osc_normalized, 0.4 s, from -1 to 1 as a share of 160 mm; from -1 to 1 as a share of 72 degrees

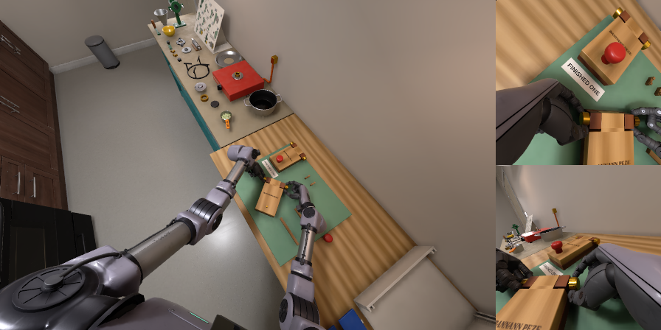R 539 -64 900, 18 75 -64, 98 -14 11, 11, tips 15 29 124, 22 66 126, 5 44 74, -11 40 66, -27 38 59. L 539 69 899, -41 -75 -51, -65 -15 75, 10, tips 15 -30 124, 22 -66 125, 5 -43 74, -11 -40 65, -27 -38 59. Base. Camera 217 23 1720, 40 17 -90, 38 -92 0

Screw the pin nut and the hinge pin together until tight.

[0.006, 0.000, -0.002, -0.001, 0.282, 0.002, 1.00, 0.005, 0.094, -0.028, -0.007, -0.091, -0.032, 0.000, -0.001, -0.016, 0.000, 0.000, -0.020, 0.000, 0.000, -0.010, 0.002, -0.006, -0.003, -0.001, -0.356, 0.005, 1.00, 0.004, -0.056, -0.017, -0.005, 0.050, -0.018, 0.000, 0.000, -0.027, 0.000, -0.002, -0.030, 0.000, 0.000, -0.018, 0.000, 0.000, 0.000]
